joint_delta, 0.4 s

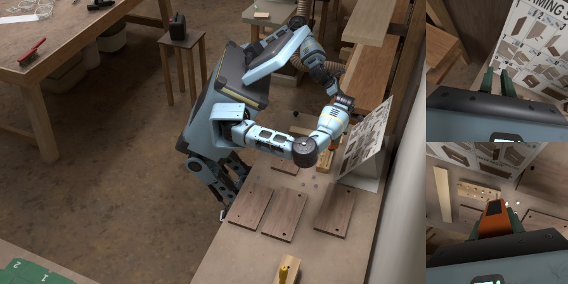R joints 121 31 -82 95 98 -100 -129, 507 -130 1002, -6 2 -100, 26 -96 -3, 42. L joints 144 43 -120 122 52 -64 -88, 572 190 994, 71 0 -70, 1 -100 0, 18. Torso joints 400. Base. Camera 274 -1604 2312, -16 72 -68, 98 17 -5

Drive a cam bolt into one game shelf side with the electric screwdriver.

R501508497543482509531490 L500500500499501500500500 B500500500
